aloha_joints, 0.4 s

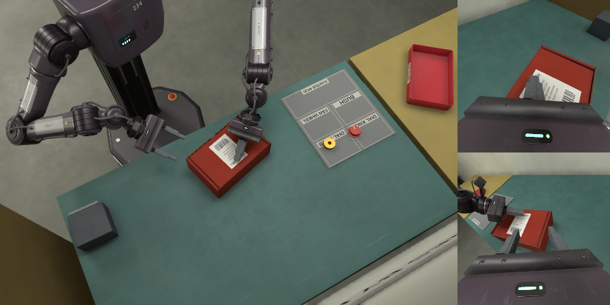R joints 2 51 0 137 -53 -33 -86, 490 -152 972, 75 43 -50, 37 -90 -22, 60. L joints 95 33 -119 86 -10 14 -93, 620 -13 881, 32 -74 -59, -92 -40 0, 0. Torso joints 661. Base. Camera 989 -393 2078, -31 28 -91, 70 71 -2
[1.651, 0.574, -2.071, 1.500, -0.179, 0.240, -1.631, 0.00, 0.031, 0.884, -0.003, 2.399, -0.930, -0.573, -1.505, 0.55, 0.661, 0.000, 0.000, 0.000]

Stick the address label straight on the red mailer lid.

[1.636, 0.564, -2.076, 1.485, -0.176, 0.238, -1.634, 0.00, 0.031, 0.881, -0.006, 2.394, -0.927, -0.571, -1.510, 0.55, 0.661, 0.000, 0.000, 0.000]
